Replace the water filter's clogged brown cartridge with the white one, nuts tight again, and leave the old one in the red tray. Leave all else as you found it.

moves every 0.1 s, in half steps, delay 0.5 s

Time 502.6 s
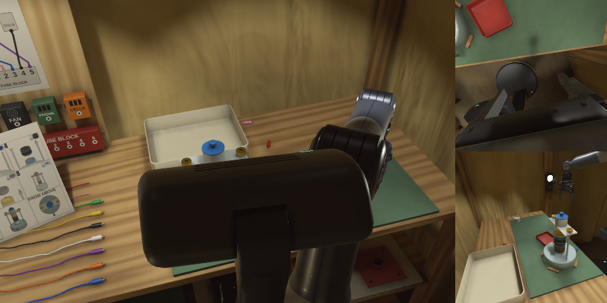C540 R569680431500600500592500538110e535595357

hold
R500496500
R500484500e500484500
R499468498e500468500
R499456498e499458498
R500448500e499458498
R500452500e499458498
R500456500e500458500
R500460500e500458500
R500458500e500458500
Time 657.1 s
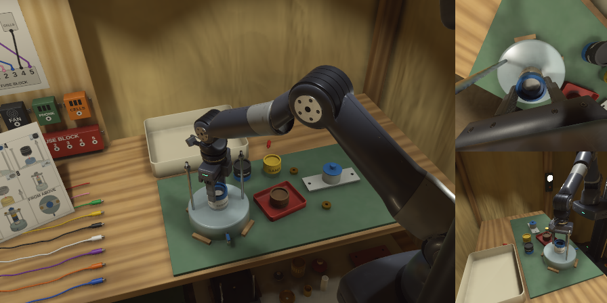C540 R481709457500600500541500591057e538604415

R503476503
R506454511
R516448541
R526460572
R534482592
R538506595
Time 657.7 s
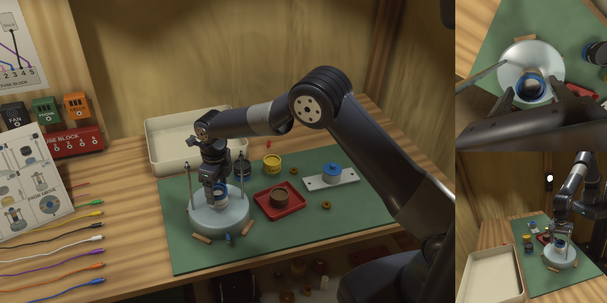C540 R481710458500600500541500591076e538604415

R539522594
R542532589
R545542584
R542548577
R533548556
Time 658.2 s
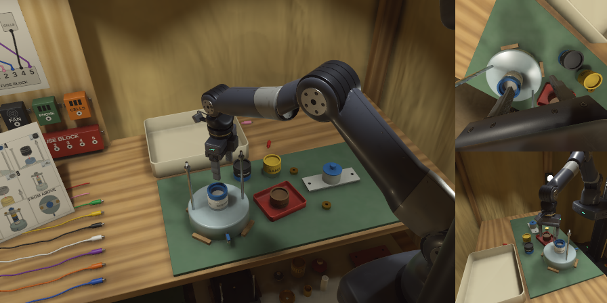C540 R485700472500600500541500591076e543604421

R522540535
R511522515
hold
hold
hold
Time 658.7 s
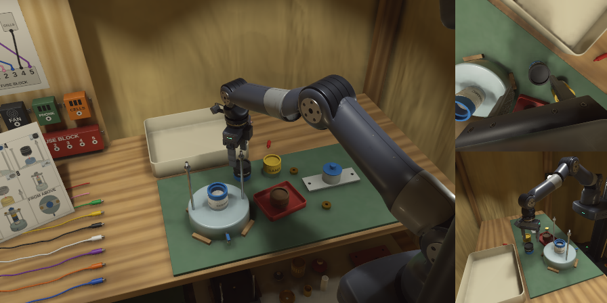C540 R497711498500600499541501591076e546620435

R501524497
R502550499
R502556499
R502542499
R501522497
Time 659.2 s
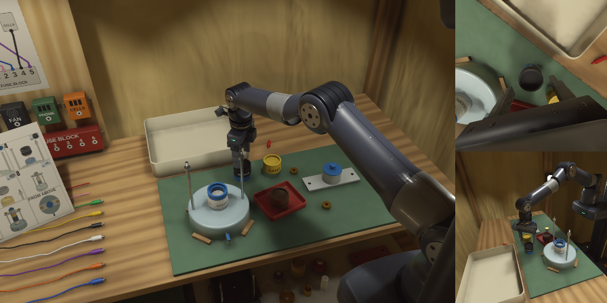C540 R499716501500600500541500591076e547626438

hold
hold
hold
R502498499500500500473
hold
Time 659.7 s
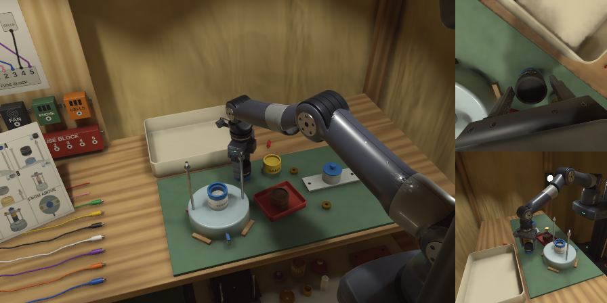C540 R499728501500600500541500591076e546633440

hold
hold
hold
hold
hold
hold
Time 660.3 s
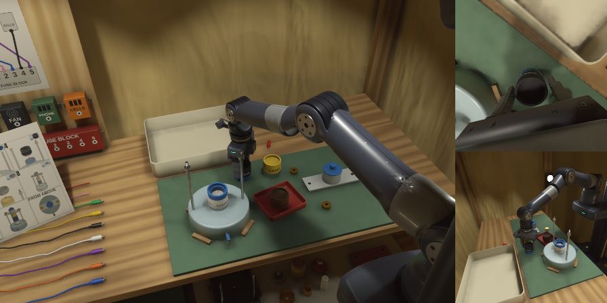C540 R499728501500600500541500591064e546633440

R501480497
R499462492
R490442476
R482432459
R477424449
R472424442
R471432436
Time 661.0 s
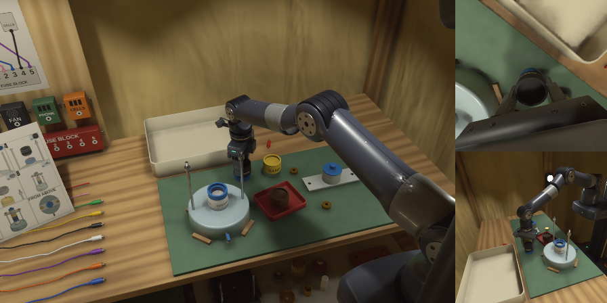C540 R498725501500600500541500591057e546632440

R470438428
R469448420
R470458415
R471472413
R474482416
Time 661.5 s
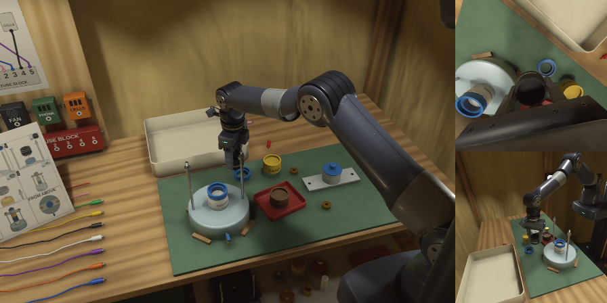C540 R492707488500600500541500591057e545616432

R479490431
R486494452500500500500
R496496476
hold
hold
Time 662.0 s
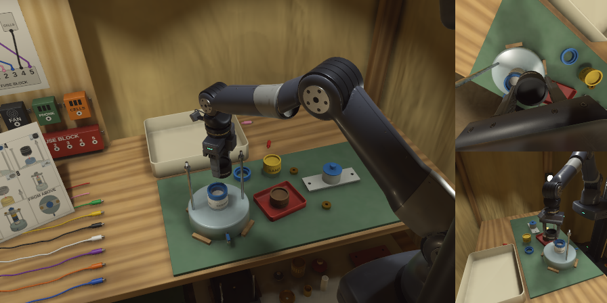C540 R483696466500600500541500591057e543602418

R502498499
R502500499
R502516499
R502530499
R502530499
